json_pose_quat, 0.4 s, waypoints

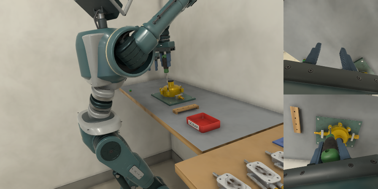R 364 39 216, 2 1 -100, -23 97 0, 33. L 483 402 134, 0 0 -100, 50 -87 0, 50. Base. Camera -234 -866 380, 41 87 -29, 88 -45 -11
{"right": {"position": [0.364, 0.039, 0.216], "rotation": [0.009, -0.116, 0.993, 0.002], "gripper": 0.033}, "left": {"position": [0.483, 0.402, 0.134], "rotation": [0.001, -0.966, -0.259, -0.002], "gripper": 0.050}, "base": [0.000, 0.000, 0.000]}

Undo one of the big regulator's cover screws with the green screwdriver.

{"right": {"position": [0.364, 0.039, 0.212], "rotation": [0.011, 0.242, 0.970, -0.005], "gripper": 0.000}, "left": {"position": [0.483, 0.402, 0.135]}}
